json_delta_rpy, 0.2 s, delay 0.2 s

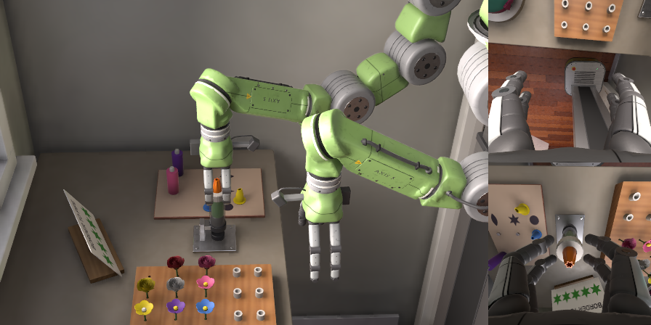R 521 -75 146, -1 0 -100, 2 100 0, 46, tips 18 -31 147, 18 31 146, -18 31 146, -18 -31 147. L 346 177 207, 0 0 -100, 0 -100 0, 126, tips 18 74 147, 18 -74 147, -18 -74 147, -18 74 147. Base. Camera 573 1171 1168, -7 -79 -60, -100 8 0

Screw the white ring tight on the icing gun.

{"right": {"position": {"x": -0.1, "y": -0.3, "z": -0.3}, "rotation": {"roll": 0.0, "pitch": -0.2, "yaw": 4.2}}}
